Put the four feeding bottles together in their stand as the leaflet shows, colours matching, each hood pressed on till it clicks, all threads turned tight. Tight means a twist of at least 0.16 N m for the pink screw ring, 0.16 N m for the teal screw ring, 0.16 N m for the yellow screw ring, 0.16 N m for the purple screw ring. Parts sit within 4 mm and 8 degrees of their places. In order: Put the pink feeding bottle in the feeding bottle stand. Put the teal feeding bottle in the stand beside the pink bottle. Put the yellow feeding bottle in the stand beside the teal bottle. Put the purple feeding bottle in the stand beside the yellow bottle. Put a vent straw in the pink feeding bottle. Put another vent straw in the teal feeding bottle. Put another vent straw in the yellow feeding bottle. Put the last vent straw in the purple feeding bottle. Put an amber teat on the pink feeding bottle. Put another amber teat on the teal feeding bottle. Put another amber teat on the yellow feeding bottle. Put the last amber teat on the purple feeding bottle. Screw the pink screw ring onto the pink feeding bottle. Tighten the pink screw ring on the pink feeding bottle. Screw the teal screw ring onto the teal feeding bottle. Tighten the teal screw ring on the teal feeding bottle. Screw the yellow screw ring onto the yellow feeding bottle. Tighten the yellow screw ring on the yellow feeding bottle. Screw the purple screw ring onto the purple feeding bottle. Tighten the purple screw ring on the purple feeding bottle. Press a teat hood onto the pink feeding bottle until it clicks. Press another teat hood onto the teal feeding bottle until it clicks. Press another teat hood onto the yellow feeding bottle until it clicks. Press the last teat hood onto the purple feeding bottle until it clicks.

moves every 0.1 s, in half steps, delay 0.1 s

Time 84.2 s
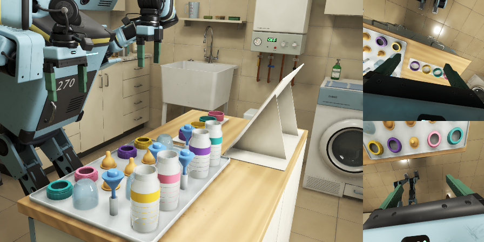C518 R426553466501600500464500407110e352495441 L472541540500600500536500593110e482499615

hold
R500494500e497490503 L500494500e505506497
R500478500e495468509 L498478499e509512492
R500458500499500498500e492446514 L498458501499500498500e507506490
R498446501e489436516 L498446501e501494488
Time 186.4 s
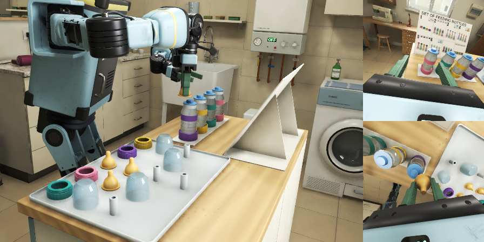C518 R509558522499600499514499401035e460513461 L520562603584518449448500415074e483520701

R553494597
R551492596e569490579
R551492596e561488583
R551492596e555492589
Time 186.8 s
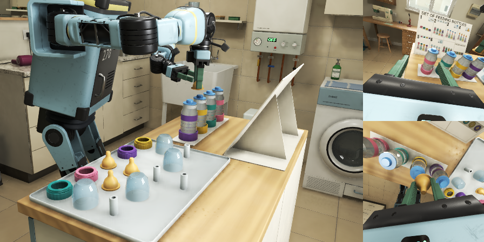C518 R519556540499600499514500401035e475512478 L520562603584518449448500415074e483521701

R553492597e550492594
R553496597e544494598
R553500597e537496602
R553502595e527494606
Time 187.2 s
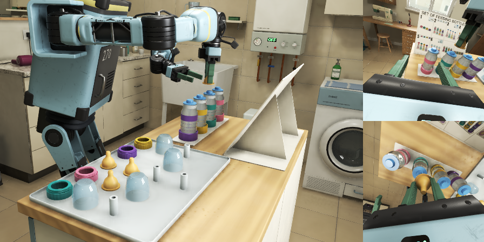C518 R531555562499600500514500401035e485510500 L520562603584518449448500415074e483520701

R547512587
R541520574
R528526548
R515524521
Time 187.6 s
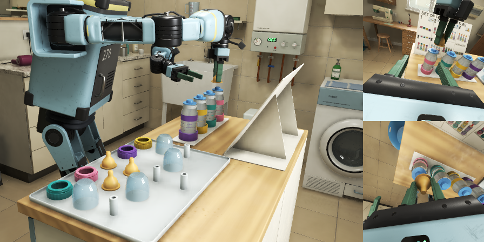C518 R540559578499600500514500401035e489511520 L520562603584518449448500415074e483520701

R505516506
hold
hold
hold
hold
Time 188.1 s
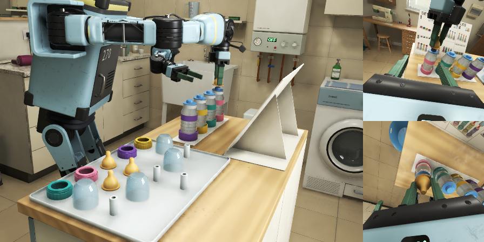C518 R540561578500600500514500401035e489512521 L520562603584518449448500415074e483520701

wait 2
R500510500501500498500
R500522500499500496500
R500526500
R500520500
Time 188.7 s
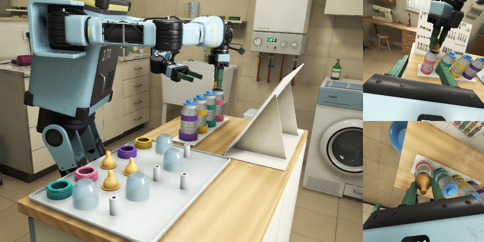C518 R540564578502600500514499401035e489514520 L520562603584518449448500415074e483520701

R500512500
hold
hold
R500504500500500500515
hold
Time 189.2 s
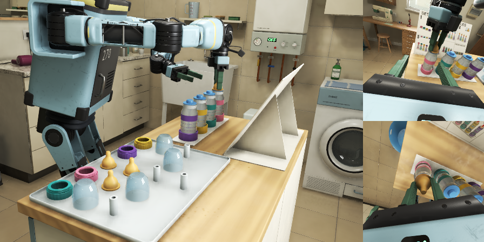C518 R540565578502600500514499401035e489515520 L520562603584518449448500415074e483520701

hold
hold
R500496500
R500482500
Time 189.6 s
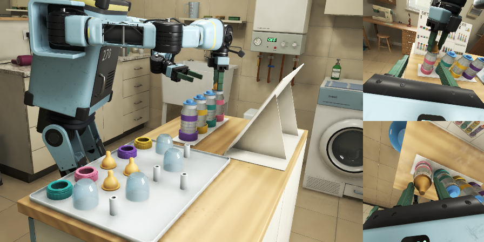C518 R540566578502600500514499401050e489515520 L520562603584518449448500415074e483520701

R501460498
R495438488
R486424471500500500503e497456468
R470440445e492466435
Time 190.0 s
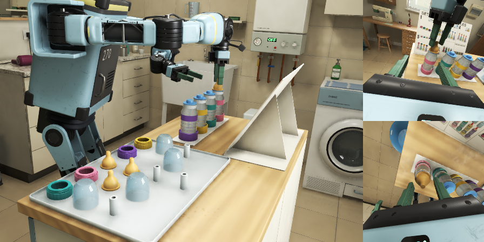C518 R539556577502600500514499401050e488509517 L520562603584518449448500415074e483520701

R460466424e485484408
R454494409e478502396
R450508406
R448516406
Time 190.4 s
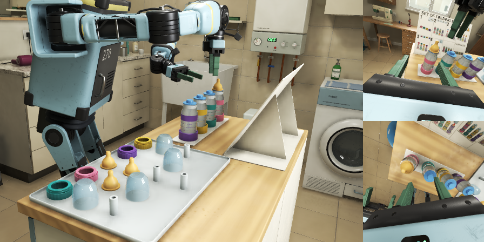C518 R529550557502600500514499401053e484508495 L520562603584518449448500415074e483520701

R449516404
R450516406
R450518406501500504500e444510413
R449516404e437506415
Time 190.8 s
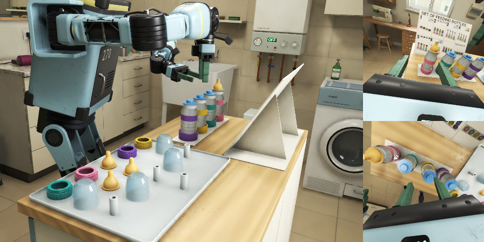C518 R519553540502600500514499401053e473511475 L520562603584518449448500415074e483520701

R449516404
R448518406
R450514406
R450514406
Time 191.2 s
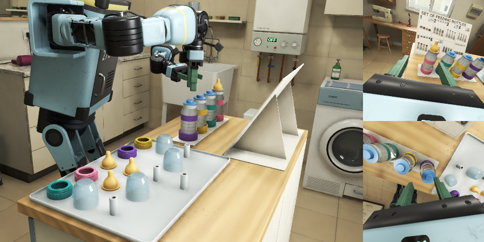C518 R508557519501600500514500401053e457513458 L520562603584518449448500415074e483520701

R448516406
R448516406
R449514404
R450514406
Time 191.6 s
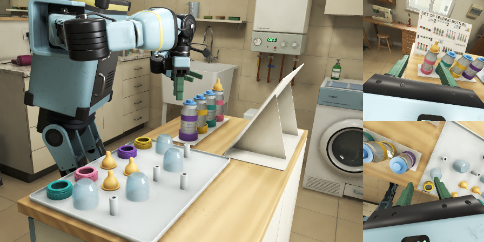C518 R497560498501600500514500401053e436514446 L520562603584518449448500415074e483520701

R450514406
R450516406499500502500
R449516404
R448516406
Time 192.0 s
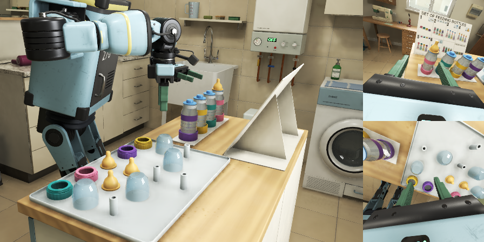C518 R486563478501600500514500401053e416514441 L520562603584518449448500415074e483520701

R448518406
R451530411
R457544419498500501500
R466560438
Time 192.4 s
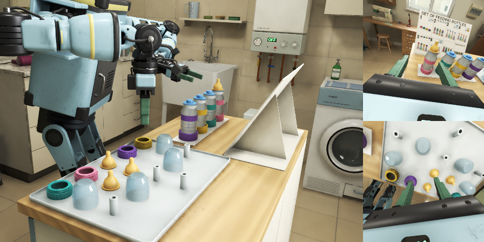C518 R474570456501600500514500401053e399512440 L520562603584518449448500415074e483520701

R478568460
R489556480
R496536493
R500516500500500500500
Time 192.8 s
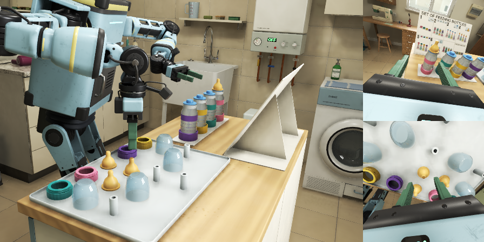C518 R471582451500600500514500401053e396512441 L520562603584518449448500415074e483520701

R499506502
hold
hold
hold
